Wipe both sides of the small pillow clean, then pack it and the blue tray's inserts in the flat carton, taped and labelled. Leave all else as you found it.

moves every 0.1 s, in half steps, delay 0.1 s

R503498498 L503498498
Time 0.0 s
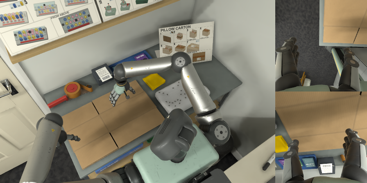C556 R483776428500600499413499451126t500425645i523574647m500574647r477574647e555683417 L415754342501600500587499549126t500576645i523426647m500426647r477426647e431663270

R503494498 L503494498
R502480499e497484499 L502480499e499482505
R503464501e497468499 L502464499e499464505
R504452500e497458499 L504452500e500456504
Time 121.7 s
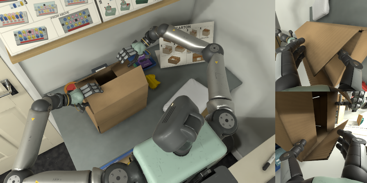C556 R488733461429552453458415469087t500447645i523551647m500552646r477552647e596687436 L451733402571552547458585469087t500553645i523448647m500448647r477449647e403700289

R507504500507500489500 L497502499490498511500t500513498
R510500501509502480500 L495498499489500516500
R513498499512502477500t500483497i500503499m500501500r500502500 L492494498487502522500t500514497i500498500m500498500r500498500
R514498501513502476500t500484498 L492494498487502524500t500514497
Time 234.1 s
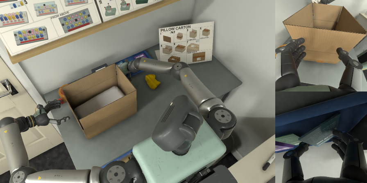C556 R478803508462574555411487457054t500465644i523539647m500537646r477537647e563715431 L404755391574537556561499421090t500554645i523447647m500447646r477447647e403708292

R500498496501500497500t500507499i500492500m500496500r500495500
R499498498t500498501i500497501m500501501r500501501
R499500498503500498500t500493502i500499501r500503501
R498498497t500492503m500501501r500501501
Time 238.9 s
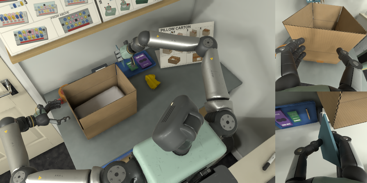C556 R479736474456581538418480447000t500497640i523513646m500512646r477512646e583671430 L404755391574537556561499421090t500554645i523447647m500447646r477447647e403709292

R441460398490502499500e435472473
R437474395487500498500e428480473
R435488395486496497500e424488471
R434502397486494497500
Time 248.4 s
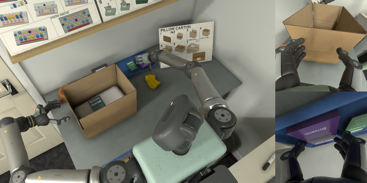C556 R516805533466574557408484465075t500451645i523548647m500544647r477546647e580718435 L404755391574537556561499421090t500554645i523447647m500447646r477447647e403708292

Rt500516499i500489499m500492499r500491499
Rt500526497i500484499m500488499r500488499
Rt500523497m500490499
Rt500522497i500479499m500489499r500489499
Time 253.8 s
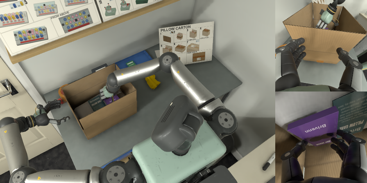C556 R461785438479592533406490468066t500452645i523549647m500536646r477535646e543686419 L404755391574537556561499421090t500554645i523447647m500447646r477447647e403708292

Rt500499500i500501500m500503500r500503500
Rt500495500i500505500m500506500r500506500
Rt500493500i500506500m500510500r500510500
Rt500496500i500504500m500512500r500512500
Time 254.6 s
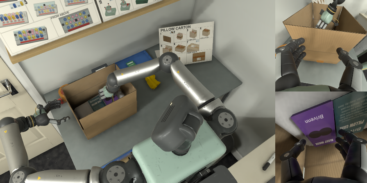C556 R461785438479592533406490468084t500448645i523553647m500550646r477550647e543686419 L404755391574537556561499421090t500554645i523447647m500447646r477447647e403708292

Ri500497500
Ri500497500
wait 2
R506478499
R508452498
R510414497e513448495
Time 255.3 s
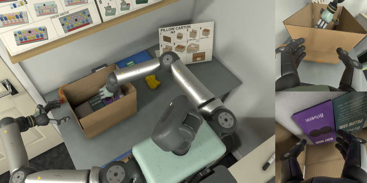C556 R461782438479592533406490468084t500448645i523551647m500550646r477550647e543685419 L404755391574537556561499421090t500554645i523447647m500447646r477447647e403708292

R512384497e517432490
R515366498e522426487
R519364500e526430485
R529380518501500502500e537440492
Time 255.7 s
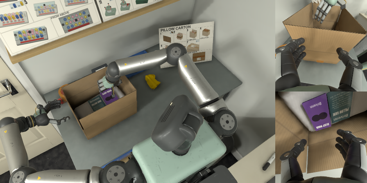C556 R463757438479592533406490468084t500448645i523551647m500550646r477550647e548671418 L404755391574537556561499421090t500554645i523447647m500447646r477447647e403708292

R543406537502500503500t500501500m500498500r500498500
R562438565503502505500t500504500i500496500m500494500r500495500
R577464587503502510500t500508500i500492500m500491500r500491500
R588480604504502511500t500511500i500489500m500489500r500489500e599502537
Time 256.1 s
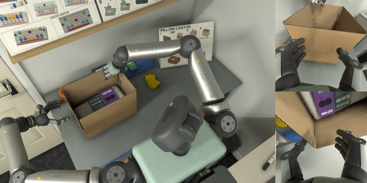C556 R474739449476590535406487468079t500450645i523549647m500547646r477547647e561661420 L404755391574537556561499421090t500554645i523447647m500447646r477447647e403708292

R591494606506502510500i500489500m500488500r500488500
R578516600508502509500t500507500i500489500m500489500r500489500
R566540596510502508500t500505500i500490500m500495500r500495500
R550568591510502508500t500504500i500495500m500496500r500495500
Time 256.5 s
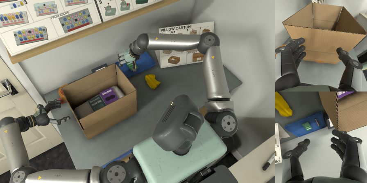C556 R493741475469586541407481468056t500460645i523535647m500533646r477533647e586666429 L404755391574537556561499421090t500554645i523447647m500447646r477447647e403708292

R539592589511502507500t500505500i500496500e527560526
R531604587511502507500t500505500r500498500e513564522
R527606584512502509500t500505500e506570522
R527612584514502508500t500502499i500498499m500499500r500498500
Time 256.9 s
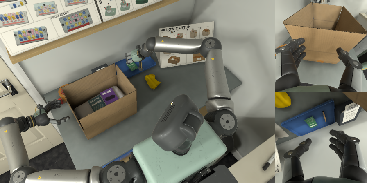C556 R499764494465581548407479468049t500465645i523532647m500532646r477531647e591680434 L404755391574537556561499421090t500554645i523447647m500447646r477447647e403708292

R525608581514502508500t500506499i500496499m500496500r500496500
R515602572510502506500t500501500i500499500m500499500r500499500
R505594567508500505500t500501500i500501500r500501500e469588507
R489578556505500504500
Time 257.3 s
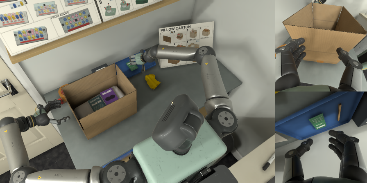C556 R503784509464576554408478468044t500468645i523529647m500530646r477529647e589692436 L404755391574537556561499421090t500554645i523447647m500447646r477447647e403708292

R482566544m500501500
R481542527
R488524514
R493508504501500502500
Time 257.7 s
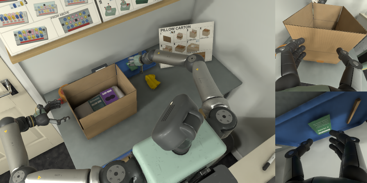C556 R499797519463575555408478468045t500467645i523531647m500531646r477531647e579707436 L404755391574537556561499421090t500554645i523447647m500447646r477447647e403708292

R499500498
hold
hold
R500510500 Le500510507
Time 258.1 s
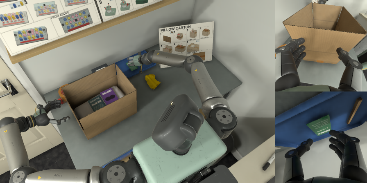C556 R499797519463575555408478468045t500467645i523531647m500531646r477531647e578708436 L404755391574537556561499421090t500554645i523447647m500447646r477447647e403708292

R498520501501498502500
R500524500
R501518502
R502518499
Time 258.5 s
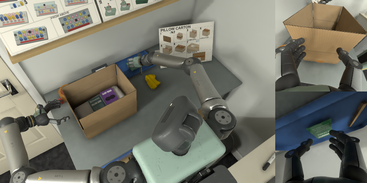C556 R498802519462574555408477467046t500467645i523531647m500531646r477531647e578711435 L404755391574537556561499421090t500554645i523447647m500447646r477447647e403709292

R501514497
R502510496
R504506500
hold
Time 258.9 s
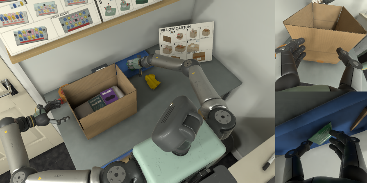C556 R498805519462574555408477467046t500467645i523531647m500531646r477531647e576714435 L404755391574537556561499421090t500554645i523447647m500447646r477447647e403709292

hold
R502500496t500501500m500498500r500498500
R501500495t500503500i500498500
R500498496498502501500t500506499i500497499m500497499r500497499
R501498497497502502500t500506499r500497499
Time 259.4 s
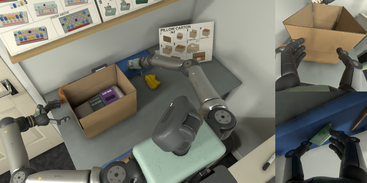C556 R498805519462574555408477467044t500468645i523531647m500530646r477530647e576715435 L404755391574537556561499421090t500554645i523447647m500447646r477447647e403709292

R498496497500500500500t500506499i500496500m500497500r500496500
R498496497502500499500t500505499i500496500m500497500r500497500
R497496495502500496500
R498494497504500495500m500498500r500498500
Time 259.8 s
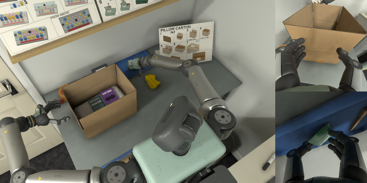C556 R497805519462575555408477468034t500475644i523527646m500526646r477526646e575714434 L404755391574537556561499421090t500554645i523447647m500447646r477447647e403709292

R498494497504498495500
R498496497502498496500t500503500i500497500m500497500r500497500
R496496498504496495500t500504500i500497500m500497500r500497500
R496494498504496495500t500499502i500499501m500499501
